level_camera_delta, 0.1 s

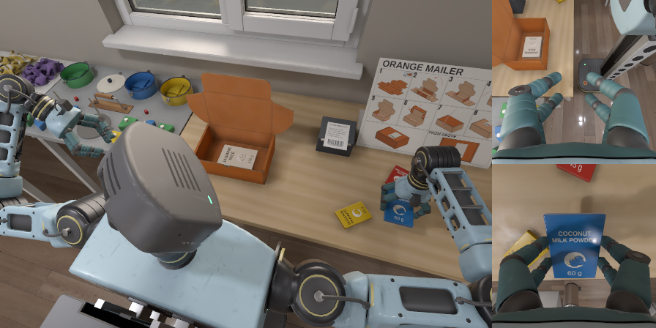R 389 754 370, 0 100 0, 95 0 -32, 69, tips 19 -41 131, 19 44 131, -19 44 131, -19 -42 131. L -426 551 479, 67 71 -21, -30 0 -95, 35, tips 18 25 131, 19 -25 130, -19 -26 131, -19 26 131. Base. Camera 821, -6 81 58, 100 7 0

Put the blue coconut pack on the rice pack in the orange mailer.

R465455501500519500485t500516498i500474497m500474497r500524497 L500500500500500500501t500500500i500500500m500499499r500500500 B500500500
